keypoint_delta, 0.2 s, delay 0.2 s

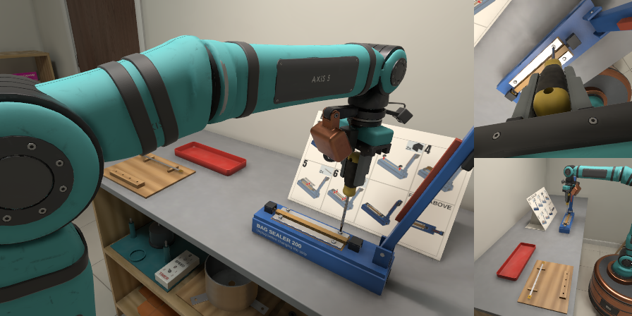R 255 296 555, 1 100 1, 39 1 -92, 31. Base. Camera 518, 1 42 91, 100 -2 0

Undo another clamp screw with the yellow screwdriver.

R499499501531500469472499528 B500500500
